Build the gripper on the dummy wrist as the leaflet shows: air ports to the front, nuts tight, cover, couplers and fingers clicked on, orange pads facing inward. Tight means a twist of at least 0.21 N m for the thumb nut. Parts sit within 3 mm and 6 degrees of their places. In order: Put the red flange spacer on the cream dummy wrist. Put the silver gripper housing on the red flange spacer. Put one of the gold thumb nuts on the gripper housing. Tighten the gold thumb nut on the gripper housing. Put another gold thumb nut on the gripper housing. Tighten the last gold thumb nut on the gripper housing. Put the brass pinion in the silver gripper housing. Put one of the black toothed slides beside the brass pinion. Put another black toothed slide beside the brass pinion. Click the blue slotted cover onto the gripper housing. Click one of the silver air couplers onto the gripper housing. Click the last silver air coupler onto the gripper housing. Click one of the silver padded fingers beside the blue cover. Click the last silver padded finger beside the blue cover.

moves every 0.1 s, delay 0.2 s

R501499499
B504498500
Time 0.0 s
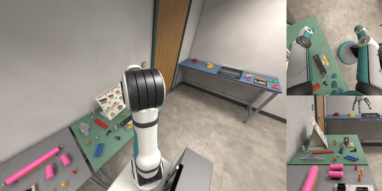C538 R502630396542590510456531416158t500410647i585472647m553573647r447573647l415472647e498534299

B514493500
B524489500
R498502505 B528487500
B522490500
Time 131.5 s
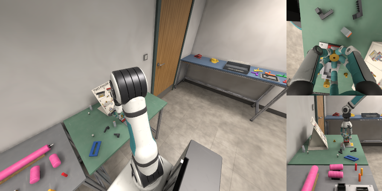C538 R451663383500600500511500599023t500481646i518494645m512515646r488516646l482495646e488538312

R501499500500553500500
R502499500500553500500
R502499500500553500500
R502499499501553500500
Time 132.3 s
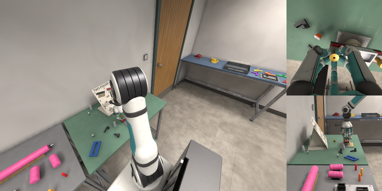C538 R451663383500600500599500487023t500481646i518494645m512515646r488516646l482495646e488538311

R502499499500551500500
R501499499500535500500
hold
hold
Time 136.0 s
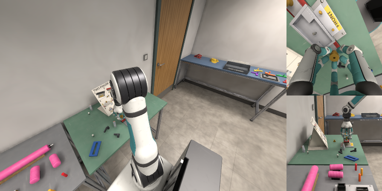C538 R451663383500600500445500416033t500476647i523493647m514520646r486520646l477493647e488538311

hold
hold
Ri499500500r499500500l501500500
R501499500500502500500t500504500i496501500m498497500r501497500l504501500
R501499500500504500500t500505500i495501500m497496500r502496500l505501500
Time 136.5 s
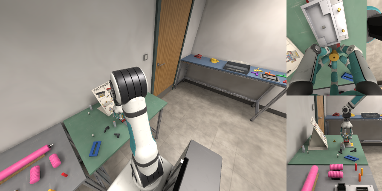C538 R451663383500600500459500409033t500476647i523493647m514520646r486520646l477493647e488538311

R501500500500508500500t500505500i495502500l505502500
R501500499500514500500t500505500i495502500m497496500r503497500l505502500
R501499499500529500500t500499500i499500499m500500499r503497500l501500499
R501500499500545500500t500503498i494502497m496496497r503496498l506501497
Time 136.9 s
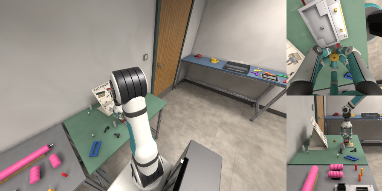C538 R451663383500600500448500415025t500480647i519494648m512517647r488517647l480494648e488538312

R501500499500552500500t500507496i489504494m493491495r505492495l512502494
R501500500501553500500t500511495i485506492m491488493r507489493l516504492
R501499500501553500500t500510495r507489493
R501499500500553500500l515503492
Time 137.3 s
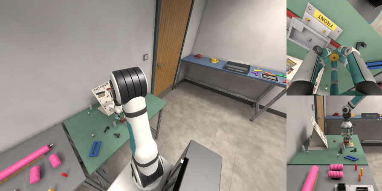C538 R451663383500600501402500480022t500481646i518493647m511516646r489516646l481495647e488538311

R501499500500553500500i487506492
R501499500500553500500
R501499500500552500500i487507492r506489493
R501499500500553500500
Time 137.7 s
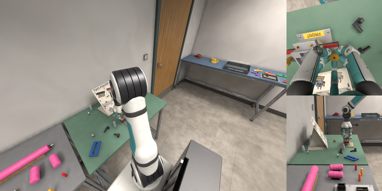C538 R451663383501600500412500548022t500481646i518493647m511516646r489516646l481495647e488538312

R501499500501553500500
R501499500501553500500
R501499500500553500500
R501499500500553500500
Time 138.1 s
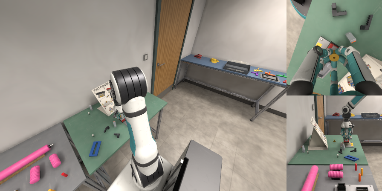C538 R451663383501600500472500596022t500481646i518494647m511516646r489515646l481495647e488538312

R502499500500553500500
R502499500501553500500
R501499500501553500500
R501499499500553500500
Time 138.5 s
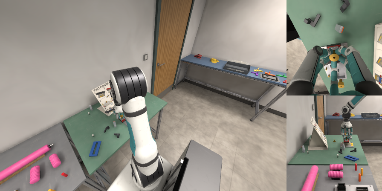C538 R451663383501600500549500587022t500481646i518494647m511516646r489515646l481494647e488538312

R502499500500553500500
R502499500500553500500m493489493l515502492
R501499499500552500500
R501499499500552500500
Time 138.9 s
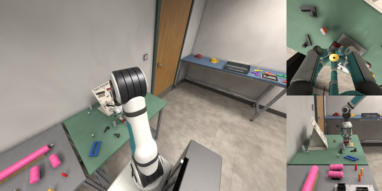C538 R451664383500600499599500516022t500481646i518494646m511516646r488515646l481494647e488538312

R501499500501553500500
R501499500501553500500
R501499499500552500500
R501499500500535500500
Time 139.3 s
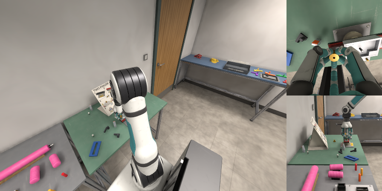C538 R451664383500600500586500450022t500481646i518494646m511516646r488515646l481494647e488538312

R501499500500514500500
Ri487506493m494488494
Rt500506497i491505495m497492496r504493496l511502494
Ri493504497m497493497r503494497l510501496
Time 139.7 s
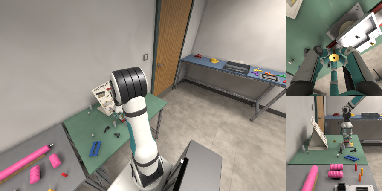C538 R451664383500600500566500425023t500481646i518494646m511516646r488515646l481494647e488538312

R501499499500499500500t500502499i497502499m499497499r501497499l504501499
R501499499500497500500t500499500i500500499m499500500r500499500l501500500
R501500500500493500500i500500499m500500499r500500499l500500499
R501500500500488500500i500500499m500500499r500501499l499500499
R501500499500474500500t500499500i501500500m501500500
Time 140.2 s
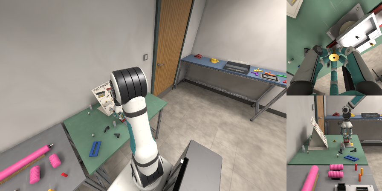C538 R451664383500600500572500431025t500479647i519494647m511517646r487516646l480493647e488538312

R501499499500458500500t500498500i502499500m502501500r499502500l498499500
R501499499500449500500t500497499i503499500m503502500r498503500l497499500
R501499500500447500500i503498500m502502500r499502500l498499500
R501499500500447500500t500499500i502499500l498500500
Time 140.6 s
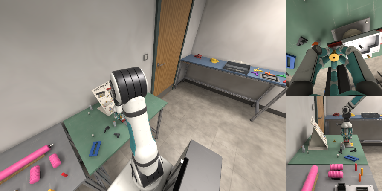C538 R451664383500600500599500486030t500477646i522493646m513518646r486518646l478493647e488538312

R501499500500447500500l499500500
R501499499500447500500t500500501r500501501
R501500499499447500500
R501500500499447500500
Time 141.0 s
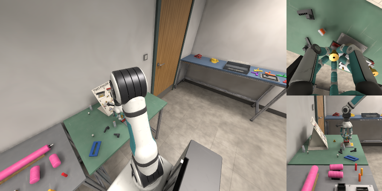C538 R452663383501600500585499553032t500476646i523492647m514519646r486519646l477493647e488538312

R501499500500447501500
R501499499500447501500
R501499499500447500500
R501499500500447500500
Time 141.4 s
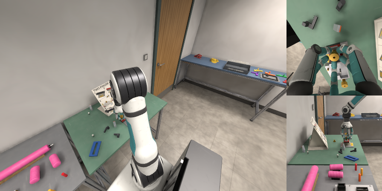C538 R452664383500600500521500598032t500476647i523492647m514519646r486520647l477493647e488538312

R500499500500448500500
R501499500500448500500
R501500499500447500500
R501500499500447500500
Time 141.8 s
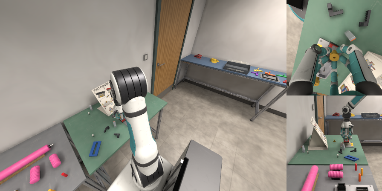C538 R451664383500600500445500584032t500476647i523492647m514519646r486520647l477493647e488538312

R501499499500447500500
R501499500500447500500
R501499500500447500500
R501499500500447500500
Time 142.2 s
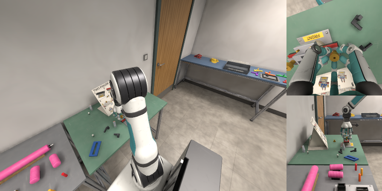C538 R452664383500600500402500519032t500476647i523492647m514519646r486520647l477493647e488538312

R501499499500447500500
R501499499500447500500
R500499499500447500500
R500499500500448500500
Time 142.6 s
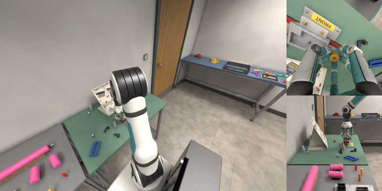C538 R452664383500600500418500443032t500476647i523492647m514519646r486520647l477493647e488538312

R501500500500461500500
R501500499500482500500
R501499499
hold
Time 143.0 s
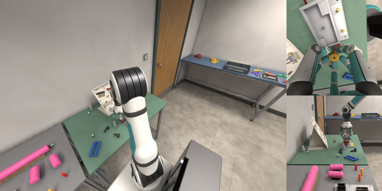C538 R451664383500600500460500408032t500476647i523492647m514519646r486520647l477493647e488538312

Rt500501500l501500500
R501499500500501501500t500504500i497502500m498497500r502497500l504501500
R501499500500503501500t500506500i496502500m498496500r503496500l505502500
R501500499500507500500t500506500i495502500m497496500r503496500l505502500
R501500499500511500500t500505500i495501500m497496500r503495500l506502500
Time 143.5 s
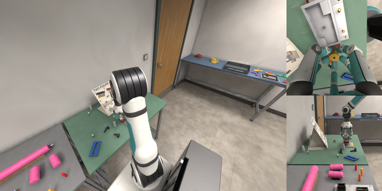C538 R451663383499600500459500409029t500478647i522493647m513518647r486519647l478493647e488538312

R501500499500522500500t500502499i499500499m499499499r501499499l502500499
R501500499500539500500t500508496i491503495m494492495r506491495l510503495
R501500499500549500500t500514492i483506490m489485490r511484489l518505489
R501500499500552500500t500518489i478507486m486481486r514480485l523507485
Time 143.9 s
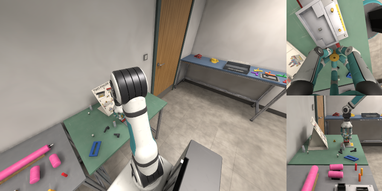C538 R451663383500600500436500423025t500481648i519494647m512516647r488517647l481494648e488538311

R501499499500552500500t500517490i479507487r513481486l522507486
R501499499500552500500
R501499500500552500500
R501499500500552500500l521506487
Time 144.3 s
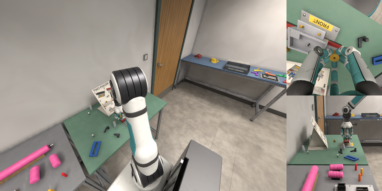C538 R452664383500600501401500490022t500482647i518495646m512515646r489516646l483495646e488538311

R501498500500553500500
R501498500500553500500
R501499500500552500500
R501499500500552500500
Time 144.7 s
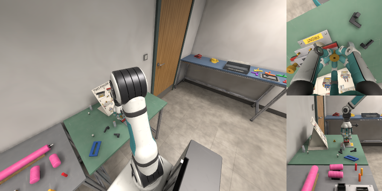C538 R452664383501600500423500563022t500482647i518495646m512515646r489516646l483495646e488538312

R501498500500552500500
R501498500501552500500
R501498500501552500500
R501498500500552500500m485483486r512481487l520507487
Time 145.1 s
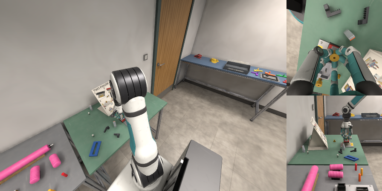C538 R452664383501600500490500599022t500482647i518495646m512515646r489516646l483494646e488538312

R501498500500552500500
R501498500500552500500
R502498500501552500500
R502498500501553500500
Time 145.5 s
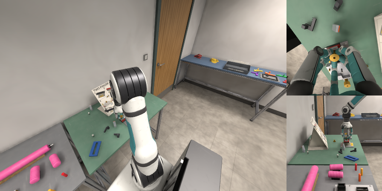C538 R451664383501600499563500578022t500482647i518495646m512515646r489516646l483495646e488539312

R502498500500553500500
R502498500500552500500
R502498500500545500500m484484487r511481487l521505487
R502498500500533500500i481509488m483486487l522502487
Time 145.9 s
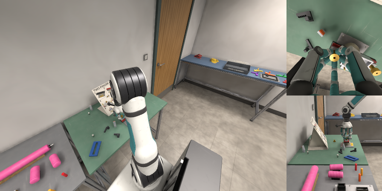C538 R451664383500600499599500511022t500482647i518493646m513514646r490516646l482496646e488538312

R502498500500526500500i483512488m481488487r507479487l523498487
R502498499500524500500
R502498499500524500500i484514488m479489487r506478487l524496487
R502498499500524499500
